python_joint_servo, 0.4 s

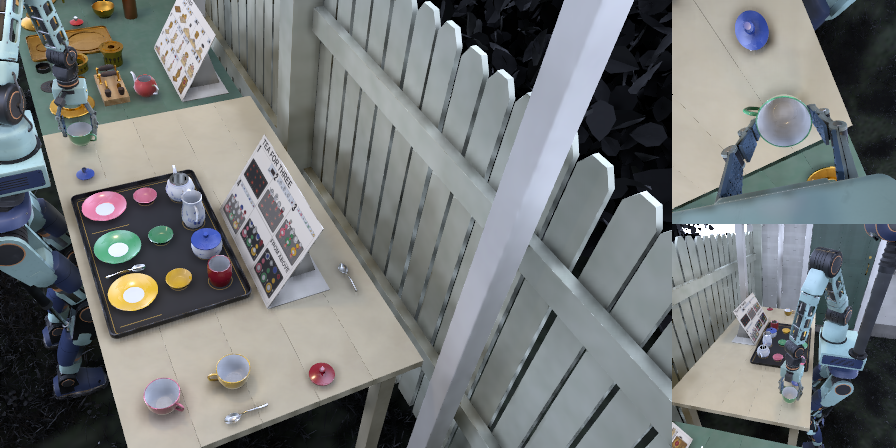R joints -59 35 -5 132 12 13 -31, 226 283 78, 0 0 -100, -97 26 0, 81. Torso joints 401. Base. Camera 126 -1606 1443, 36 61 -70, 90 -44 9
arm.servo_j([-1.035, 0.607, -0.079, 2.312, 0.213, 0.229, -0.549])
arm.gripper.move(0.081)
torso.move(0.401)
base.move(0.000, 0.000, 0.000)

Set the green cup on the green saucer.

arm.servo_j([-0.785, 0.526, -0.118, 2.355, 0.236, 0.271, -0.744])
arm.gripper.move(0.071)
